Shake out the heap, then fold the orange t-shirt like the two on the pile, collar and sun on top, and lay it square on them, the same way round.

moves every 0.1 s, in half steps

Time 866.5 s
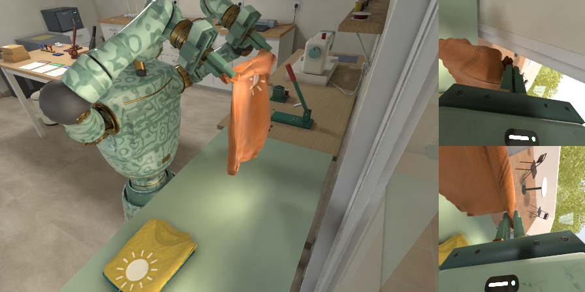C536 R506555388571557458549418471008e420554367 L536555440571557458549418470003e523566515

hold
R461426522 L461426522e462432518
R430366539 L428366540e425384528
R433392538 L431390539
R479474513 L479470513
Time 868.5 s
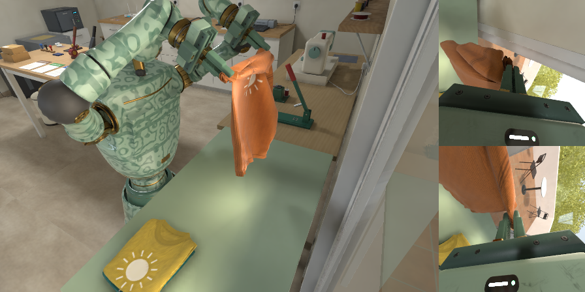C536 R505554388571557458549418471008e419554367 L535554440571557458549418470003e522564517

hold
hold
hold
hold
R496498502 L498498501
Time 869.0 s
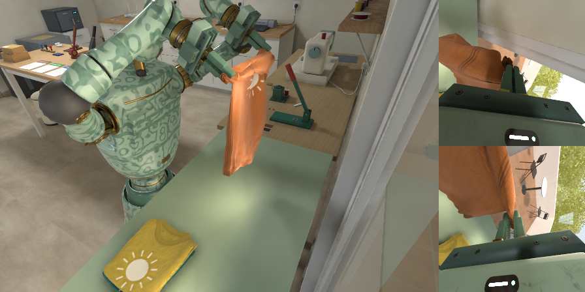C536 R506555388571557458549418471008e420554367 L536555440571557458549418470003e522564517

L497496503
hold
hold
R499498498 L500500500
hold
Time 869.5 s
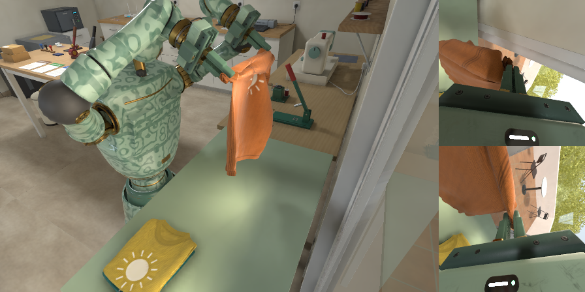C536 R505554388571557458549418471008e419554367 L536554440571557458549418470003e522564517

hold
hold
hold
hold
hold
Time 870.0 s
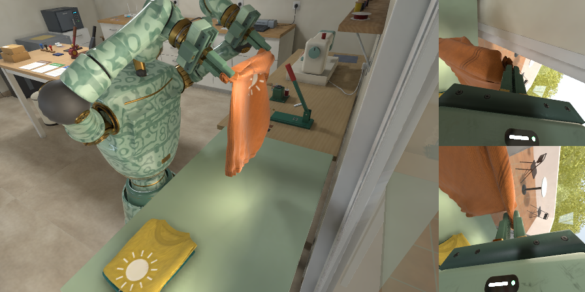C536 R505554388571557458549418471008e419554367 L536554440571557458549418470003e522564517

hold
hold
hold
hold
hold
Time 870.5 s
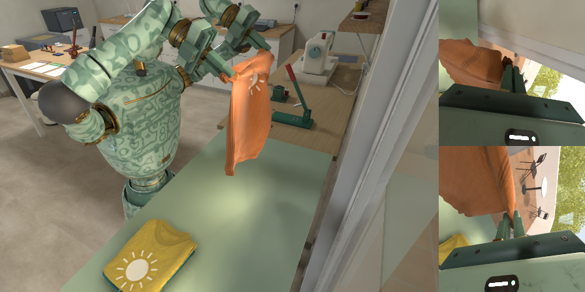C536 R505554388571557458549418471008e419554367 L536554440571557458549418470003e522564517

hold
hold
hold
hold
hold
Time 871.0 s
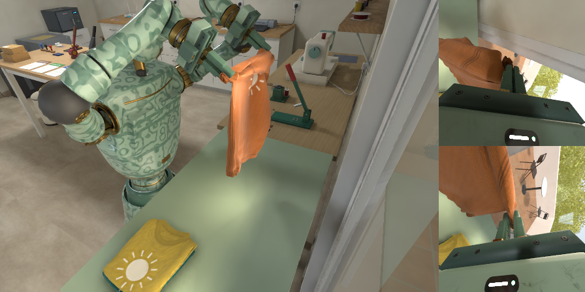C536 R505554388571557458549418471008e419554367 L536554440571557458549418470003e522564517

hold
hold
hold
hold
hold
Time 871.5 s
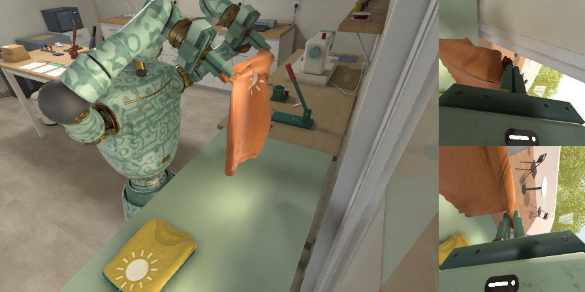C536 R505554388571557458549418471008e419554367 L536554440571557458549418470003e522564517

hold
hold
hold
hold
R489502522514506498500 L506498509507508495500
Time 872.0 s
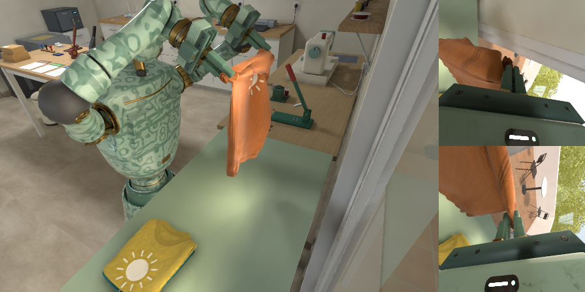C536 R505554389570558459549418470008e419554367 L536554440571557458548418469003e522564517

R482506540527514498500 L513496516514518492500
R481506549532516498500 L516496519518522491500
R482508551533516497500 L516498519518522491500
R481508549533516497500 L516498517518522491500
R482508551533516497500 L516498517518522491500
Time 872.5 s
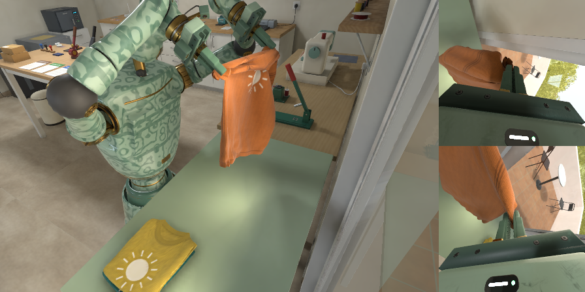C536 R500556402567567467540431440008e423553370 L540554444566559453533422447003e525569520

R482508552533516495500 L516496517518522491500e511524500
R482510552533514495500 L516498517516522491500
R482510552533514497500 L514498518518520491500
R486508555532516498500 L514498518518520491500
R487508557532516498500 L512498519518522491500e503506514
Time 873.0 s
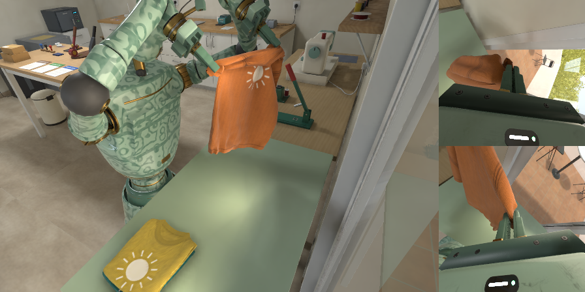C536 R496559416565572478526451417008e428553373 L544554449561562450514430430003e527574521

R487510559533514497500 L513498521518522491500e502502521
R489510558533514497500 L513498521518522491500e502504516
R490510560533516497500 L510500520518522491500e503508514
R491510564533516497500 L510500520518522491500
R491508564533516497500e541520522 L510498520516522491500
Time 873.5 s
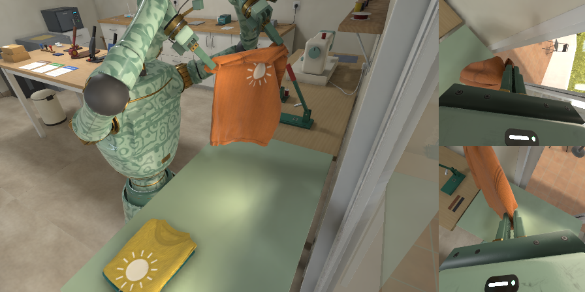C536 R494562433566575492512479403008e437556378 L548554454555566448492442419003e528575525

R491510564533516497500 L508500520518522491500e499500520
R496510564533514497500 L509502522518522491500
R497510568533514502500e534512530 L510500524513524490500
R496512571533514506500e530504536 L507500523511526489500
R497514572533512508500 L508500525509528490500e504516520
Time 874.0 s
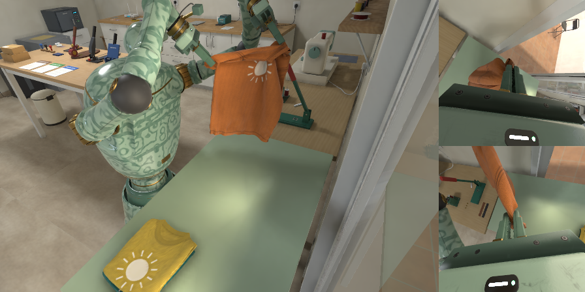C536 R494565451565576506497510400008e447560386 L550554460549568445468455416003e528577529

R499512572534510510500 L505502524509530490500e502514527
R501512573532510511500 L505504524508530488500
R502514575532512511500 L505502524508530488500
R504514574532512511500e532524541 L503502524507530491500
R506514573534510510500e528526538 L502502525507530491500
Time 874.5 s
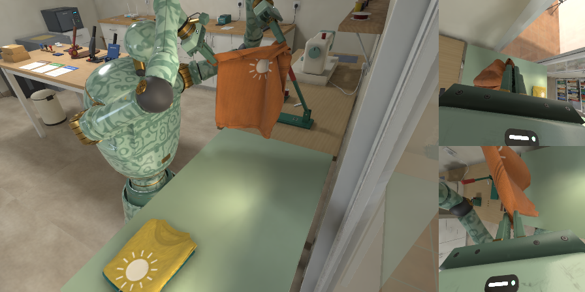C536 R495569471559577523485539409008e457566398 L552555467538568437442465427003e529581534

R506514573534510510500e523524536 L502504525509532490500e497508525
R509514574534512510500e521522537 L502506525509532490500
R510514573532512511500e515514531 L501502528506530489500e496504528
R510514573532510511500e513516527 L501502528506530489500e496502523
R512514573533510508500e515518531 L498504527509530490500e496500521
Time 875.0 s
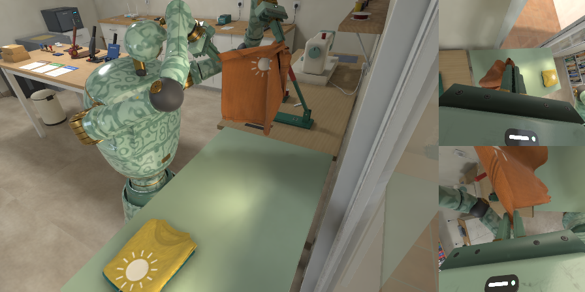C536 R498573491555573540471562427008e463571407 L552556474525570433420476445003e529583541

R516516571534512510500e513518527 L500506526509530490500e496502521
R518516570534512510500e512516530 L500504526509530490500e493496525
R518514570534510510500e511518528 L498504527507530491500e493490525
R520514570534510510500e511518526 L496504528506532489500e493490525
R519514563532510509500e509514527 L498504527506530489500e495492519
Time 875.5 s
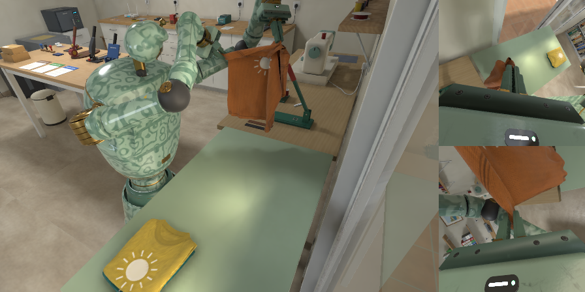C536 R504577510554563555457577454008e466575415 L552558481512573433406488469003e527582547

R511508539519506505500e506512515 L500502515504518494500e497496510
R503502514e502504504
R500500500 L497498499
hold
hold
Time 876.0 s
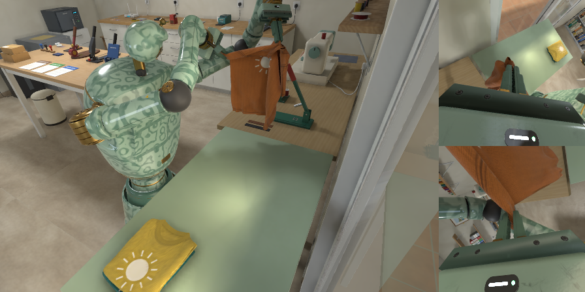C536 R506578513554561558455579459008e466576418 L552559483510574433404489474003e526581548

hold
hold
hold
hold
hold
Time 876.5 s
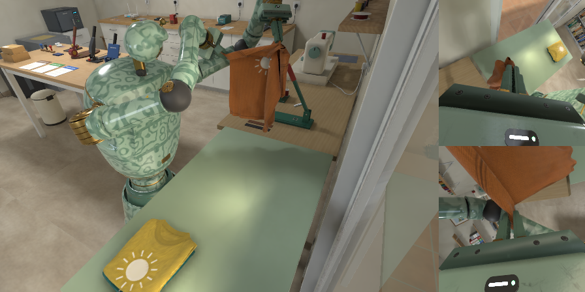C536 R506578513554561558455579459008e466576418 L552559483510574433404489474003e526581548

hold
hold
hold
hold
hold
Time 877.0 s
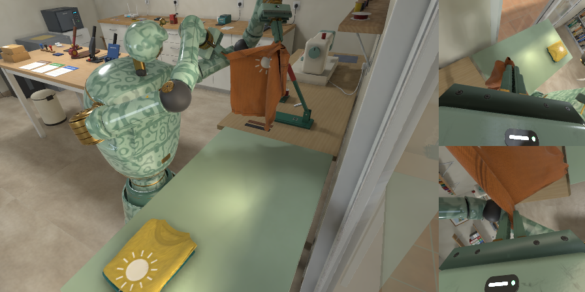C536 R506578513554561558455579459008e466576417 L552559483510574433404489474003e526581548

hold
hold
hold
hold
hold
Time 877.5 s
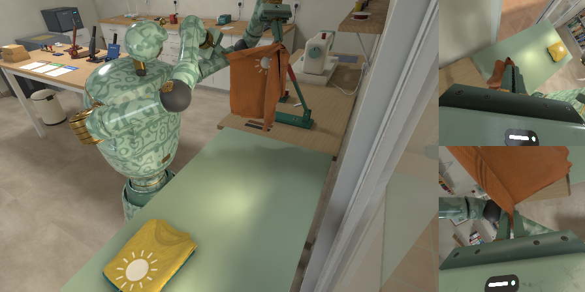C536 R506578513554561558455579459008e466576417 L552559483510574433404489474003e526581548

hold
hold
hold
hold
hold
